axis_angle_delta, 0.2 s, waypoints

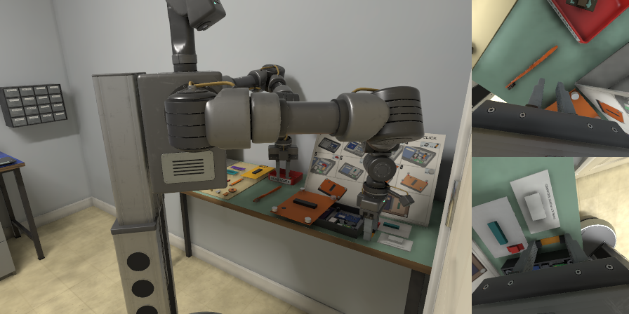R 559 -106 816, 0 0 -100, -72 -69 0, 55. L 385 231 882, 0 0 -100, 98 -20 0, 24. Base. Camera 83 -805 1299, 11 95 -30, 99 -13 -4

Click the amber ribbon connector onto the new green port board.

right position: -0.1 0.0 0.1; rotation: 0.71 -0.27 0.65 0.1; gripper: 4.5
left position: 0.0 0.0 0.0
base: 0.0 0.0 0.0
